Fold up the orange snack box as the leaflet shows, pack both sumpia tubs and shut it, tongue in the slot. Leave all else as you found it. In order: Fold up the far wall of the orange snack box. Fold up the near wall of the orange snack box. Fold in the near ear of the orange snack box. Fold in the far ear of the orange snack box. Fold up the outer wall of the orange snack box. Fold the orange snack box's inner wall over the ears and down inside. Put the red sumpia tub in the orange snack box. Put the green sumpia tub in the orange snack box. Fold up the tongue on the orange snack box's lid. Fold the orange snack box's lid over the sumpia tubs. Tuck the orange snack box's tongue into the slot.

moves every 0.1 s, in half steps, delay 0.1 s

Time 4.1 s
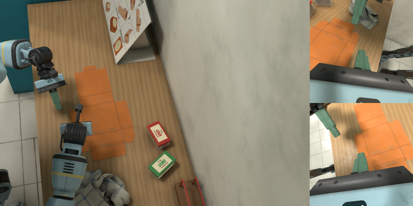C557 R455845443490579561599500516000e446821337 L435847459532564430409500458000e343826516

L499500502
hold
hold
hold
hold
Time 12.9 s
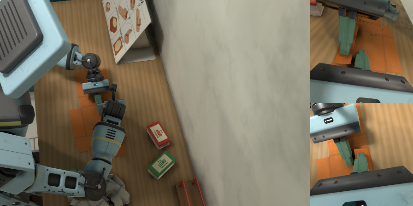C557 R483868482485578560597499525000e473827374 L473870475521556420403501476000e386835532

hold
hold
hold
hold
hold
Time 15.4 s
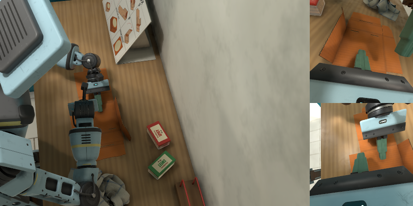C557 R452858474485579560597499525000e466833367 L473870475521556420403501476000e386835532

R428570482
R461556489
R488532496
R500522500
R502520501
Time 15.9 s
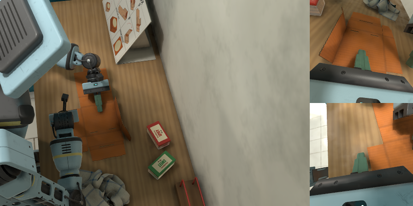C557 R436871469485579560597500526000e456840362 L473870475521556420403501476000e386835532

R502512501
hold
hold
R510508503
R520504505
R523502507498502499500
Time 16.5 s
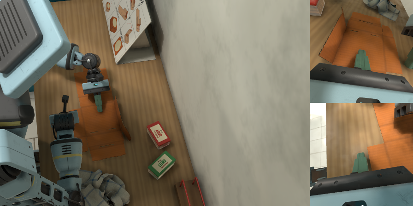C557 R436872469484578560597500526000e456840361 L473870475521556420403501476000e386835532

R521502506
hold
R507500504
hold
R505496503
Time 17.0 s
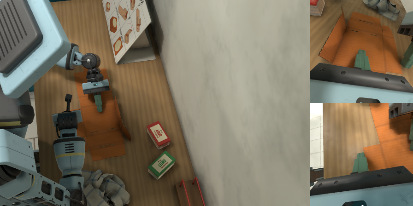C557 R439872470484579559597500525000e457840362 L473870475521556420403501476000e386835532

R505492503
R508486502
R510480503
R512478504
R512478504
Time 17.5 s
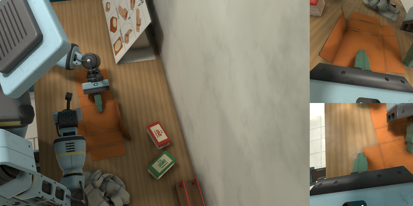C557 R440869470484579559597501526000e458839363 L473870475521556420403501476000e386835532

R513478504
R513480504
R512484504
R494492499
R476504495
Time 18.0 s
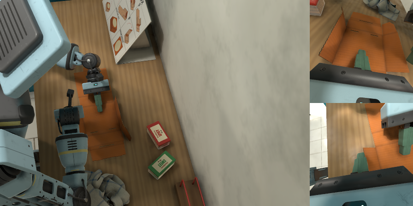C557 R441865471484579559597500525000e460838364 L473870475521556420403501476000e386835532

R472530493
R486550497
R502538501
R514514503
R514500503
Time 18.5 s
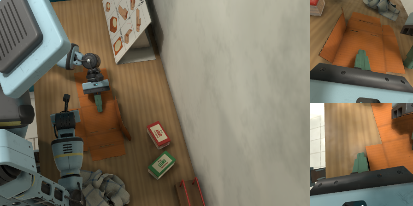C557 R438872470485579559597500525000e456840362 L473870475521556420403501476000e386835532

R508496502
R505484503
R510472503
R513468504
R518472504
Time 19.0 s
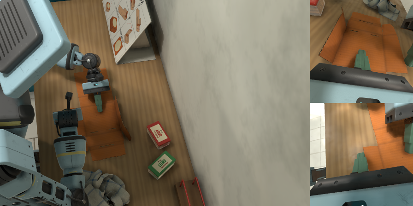C557 R440868470485579559597500525000e458839363 L473870475521556420403501476000e386835532

R521478506
R527482509
R541486512
R555492516
R563508516
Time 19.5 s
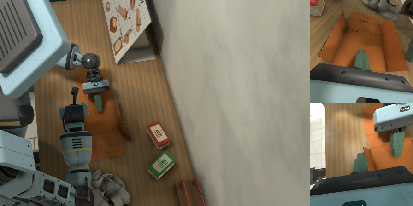C557 R448862472484579560597500526000e463836365 L473870475521556420403501476000e386835532

R561516517
R549528513
R536534509
R521524504
hold
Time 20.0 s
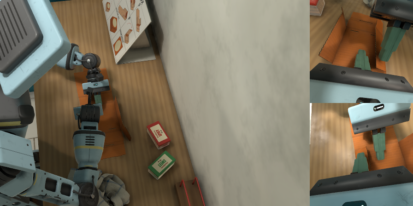C557 R460867476484578560597500526000e467833367 L473870475521556420403501476000e386835532

R509510500
hold
hold
hold
hold
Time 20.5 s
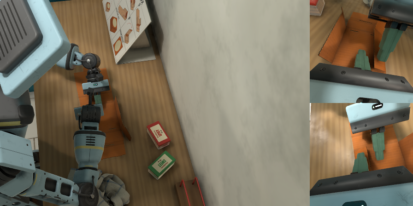C557 R460868476484578560597500526000e467833367 L473870475521556420403501476000e386835532

hold
hold
hold
hold
hold
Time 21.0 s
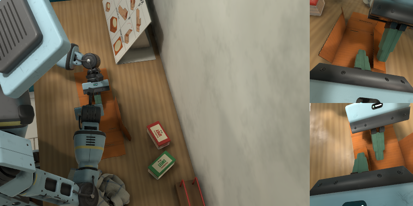C557 R460868476484578560597500526000e467833367 L473870475521556420403501476000e386835532

hold
hold
hold
hold
hold
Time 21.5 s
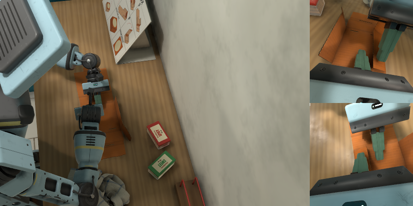C557 R460868476484578560597500525000e466833367 L473870475521556420403501476000e386835532

hold
hold
hold
R487482496
R465462489
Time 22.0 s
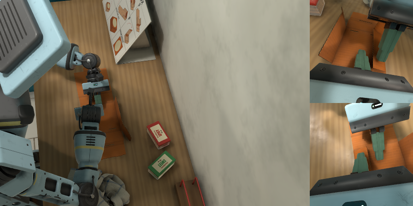C557 R460868476484579560597500525000e466833367 L473870475521556420403501476000e386835532

R441468484
R429486476
R445508444494500499500
R472522412490500497500
R496528397488500496500
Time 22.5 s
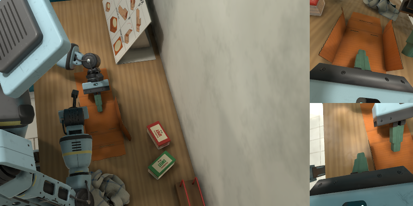C557 R446864466486581557597500525000e463836362 L473870475521556420403501476000e386835532

R514528395487500498500
R523528395487500498500
R529526403490500497500
R540512424494500499500
R556498450
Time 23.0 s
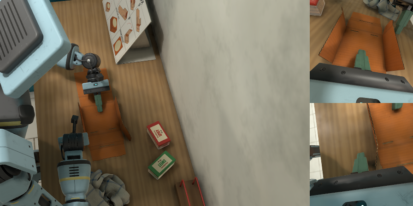C557 R451870438488586549597500525000e462831336 L473870475521556420403501476000e386835532

R564492479
R565492499
R562490520
R555492537
R540498554
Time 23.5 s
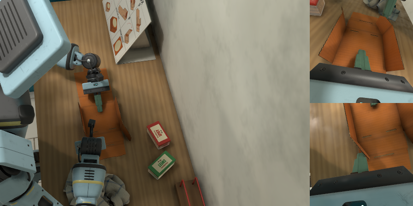C557 R467868436488586549597500525000e467824331 L473870475521556420403501476000e386835532

R525504566e524506568
R508510564e516510566
R494510557
R477510546
R470506538
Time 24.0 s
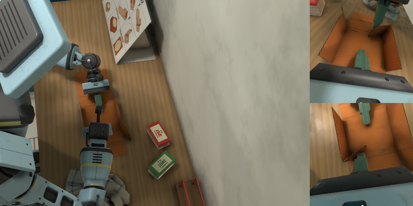C557 R470870452488586549597500525000e472826347 L473870475521556420403501476000e386835532

R466506528500500500500
R472506515
R504500496
R537494476
R545490455
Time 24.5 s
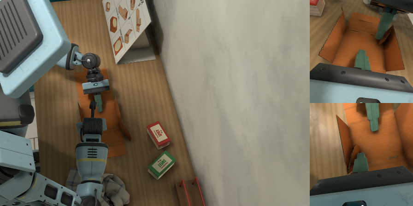C557 R467870455488586549597500525000e471829353 L473870475521556420403501476000e386835532

R533484447
R528450462
R533420487
R558434518
R583468539
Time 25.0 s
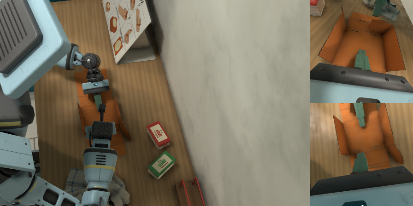C557 R477857447488586549597499525000e475822344 L473870475521556420403501476000e386835532

R595488552
R597500551
R594520536
R583542517
R563566487
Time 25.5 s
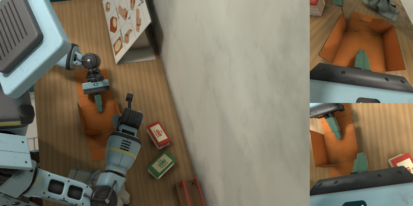C557 R502858458487586549597500525000e483816358 L473870475521556420403501476000e386835532

R540580464
R518558469
hold
hold
R500502500
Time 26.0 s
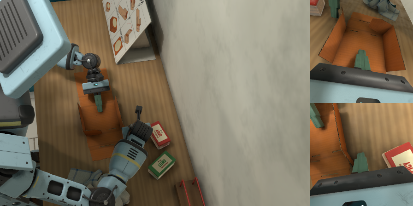C557 R509870453488586549597500525000e481818358 L473870475521556420403501476000e386835532

hold
hold
R501502503
hold
hold
R500502500
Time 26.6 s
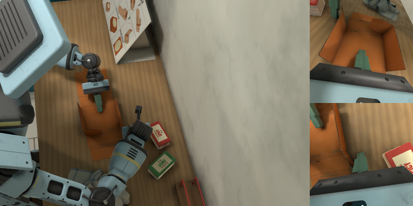C557 R509871453488586549597500525000e481818358 L473870475521556420403501476000e386835532

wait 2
R487496473
R472492448
R459492448 L496514500
R446492464
R438492485
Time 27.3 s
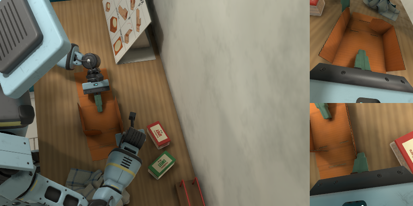C557 R502869444488586549597499524000e479819348 L473870475521556420403501476000e386835532

R435494505
R439500528
R447504547
R464508554
R480512553
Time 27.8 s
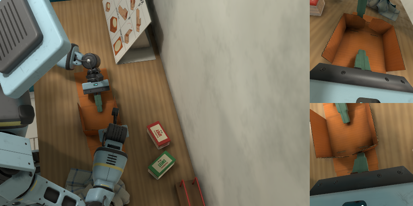C557 R486869450488586549597500525000e476822347 L473870475521556420403501476000e386835532

R496510552
R508506551
R519504543
R520504528
R501500494
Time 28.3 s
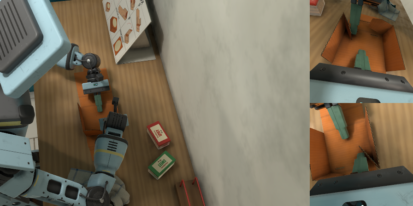C557 R487871463488587549597500525000e477824360 L473870475521556420403501476000e386835532

R482494460
R486492439
R499490435497502501500
R507488428490516502500 L497514501503500504500
R507488423484534505500
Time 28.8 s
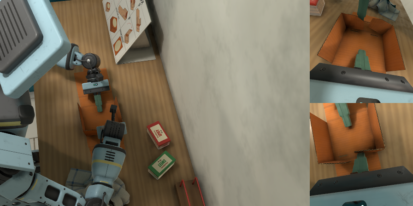C557 R485868450489587548597500522000e476823350 L473870475521556420403501476000e386835532

R505492436480550508500
R505498453479558510500
R505500462479562512500
R506502465479562510500
R504502469479562510500
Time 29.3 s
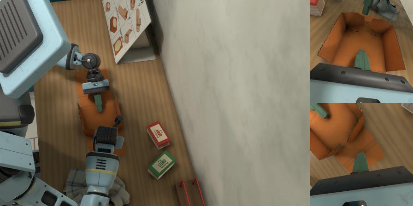C557 R487867434502594533595508472000e473823341 L473870475521556420403501476000e386835532

R503500468479562510500
R501500467479562510500
R502502465479564510500
R502502465479564510500e500502513
R500504464479562510500e518484504
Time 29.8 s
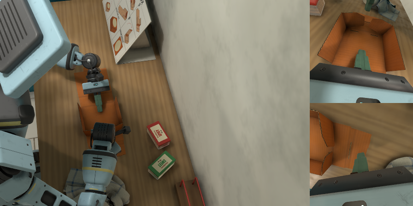C557 R487867425506599512561506421000e471826344 L473870475520556420403501476000e386835532

R501518462482556509500e518480496
R504532462485548508500e509488491
R503530477490528506500e506492492
R502524492496510503500e506492496
R500518500
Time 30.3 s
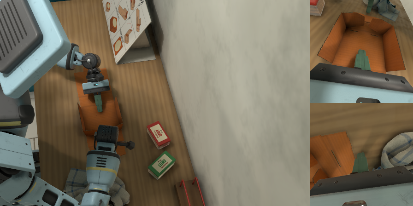C557 R487873417501600497525497403000e474823343 L473870475521556420403501476000e386835532

R502518501
R500514500
hold
hold
R499510511 L497516501
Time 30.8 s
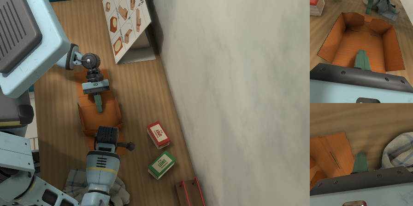C557 R487874417501600497525497403000e474822343 L473870475521556420403501476000e386835532

R497504519498498499500 L497518501
R496504525
R496504521
hold
R501502507 L496518503
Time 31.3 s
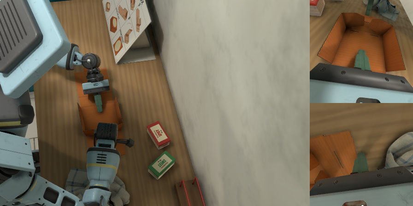C557 R487874420501600495525495403000e475823346 L473870475521556420403501476000e386835532

R499500506
R499498506
R500492504
R500484504
R498474508
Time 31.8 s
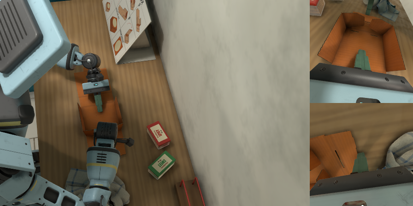C557 R487873420501600496525496403000e475823347 L473870475521556420403501476000e386835532

R498466513e519482507
R495460520e530470513
R496462522e530466515
R500482504e522470496
R506506483e506484474
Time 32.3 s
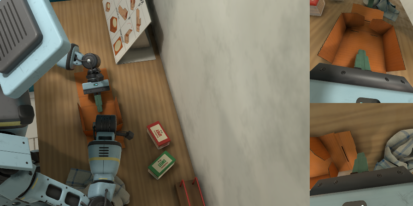C557 R486864423501600496525496403000e480817349 L473870475521556420403501476000e386835532

R507540477e491504473
R504562487
R500548500
R499514511504500502500
R498488513520500505500
